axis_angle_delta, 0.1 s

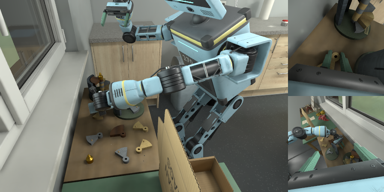R 488 -208 408, 46 67 -58, 82 -57 0, 110. L 648 -48 17, -2 -69 -72, -100 3 1, 26. Base. Camera 752 765 639, -34 -76 -56, -91 41 0

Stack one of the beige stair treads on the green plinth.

right position: 0.0 0.0 0.0
left position: 0.0 0.0 0.2; rotation: 0.21 0.82 0.53 0.1; gripper: 0.0
